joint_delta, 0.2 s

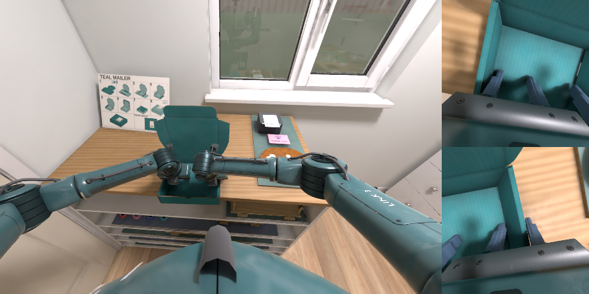R joints 64 4 -94 76 39 -83 80, 510 10 877, 42 -17 -89, -6 -99 16, 41. L joints 55 37 -79 94 43 -69 60, 514 162 868, 35 -1 -93, -3 -100 0, 50. Torso joints 490. Base. Camera 111 -1 1423, 73 -1 -68, -1 -100 0

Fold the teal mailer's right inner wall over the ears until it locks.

R502490492482503483486460 L496498498492503509495500 B500500500
